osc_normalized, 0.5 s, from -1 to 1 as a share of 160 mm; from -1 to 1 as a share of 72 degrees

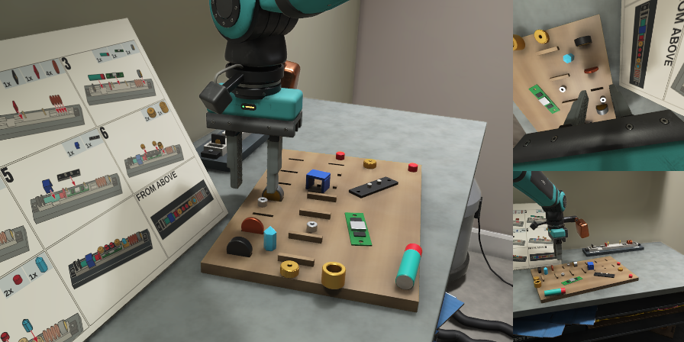R 615 -78 74, 1 -1 -100, 92 39 0, 38. Camera 218 395 358, 58 -71 -40, -77 -64 1

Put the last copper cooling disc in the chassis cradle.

[-0.019, 0.034, -0.097, 0.000, 0.000, 0.000, 0.30]
